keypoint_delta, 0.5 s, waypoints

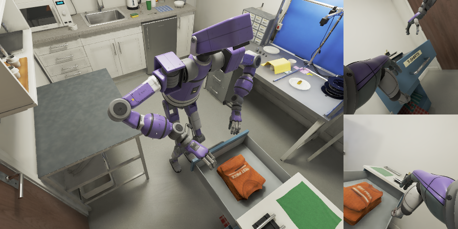R 184 809 405, 47 85 -25, 58 -51 -64, 68, tips 15 5 125, 21 88 126, 4 88 125, -13 89 121. L 413 961 713, -17 84 -51, 8 53 85, 68, tips 15 -6 124, 21 -88 126, 4 -88 126, -13 -89 121. Base. Camera 973, 0 75 66, 100 0 0

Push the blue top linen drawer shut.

R500500500500500500500500500t500500500i500501500m500500500 L509503475505498493513495495t500501500i500501500m500500500r500500500 B500500500
